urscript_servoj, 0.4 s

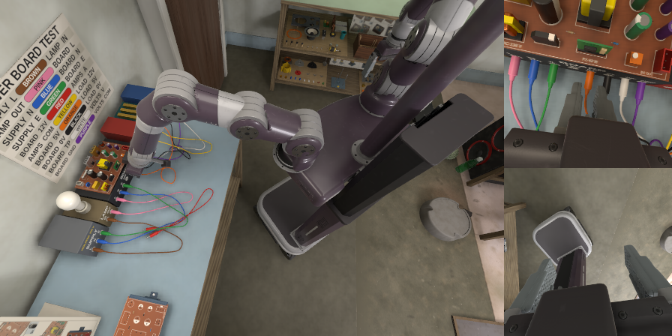R joints 52 -16 33 131 0 32 -31, 189 -352 226, 0 0 -100, -35 -94 0, 94. L joints 56 66 -10 95 -83 -4 76, 394 645 72, 34 35 -87, 73 -68 0, 19. Torso joints 763. Base. Camera -149 513 872, 35 -27 -90, -56 -83 4
servoj([0.9060, -0.2833, 0.5828, 2.2817, -0.0055, 0.5589, -0.5462]) # right
rq_move(0) # right
servoj([0.9690, 1.1548, -0.1702, 1.6593, -1.4566, -0.0782, 1.3253]) # left
rq_move(204) # left
set_torso([0.763])
set_base([0.000, 0.000, 0.0000])

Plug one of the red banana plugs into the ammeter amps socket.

servoj([0.9072, -0.1275, 0.2746, 2.4384, -0.0042, 0.5556, -0.5484]) # right
servoj([0.9509, 0.6066, 0.5965, 1.4562, -1.0408, 0.0434, 1.1273]) # left
set_torso([0.748])
set_base([0.000, 0.000, 0.0001])
